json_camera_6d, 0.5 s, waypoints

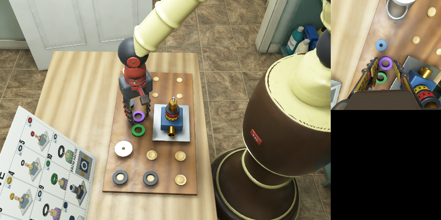R -92 14 1020, -3 60 80, 91 -32 27, 44. Camera 864, 4 -60 -80
{"arm": {"position": [-0.092, 0.014, 1.020], "rotation": [-0.425, -0.728, 0.538, 0.905, -0.325, 0.275], "gripper": 0.044}}

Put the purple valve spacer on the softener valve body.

{"arm": {"position": [-0.090, -0.021, 0.974], "rotation": [-0.429, -0.731, 0.532, 0.903, -0.326, 0.279], "gripper": 0.035}}
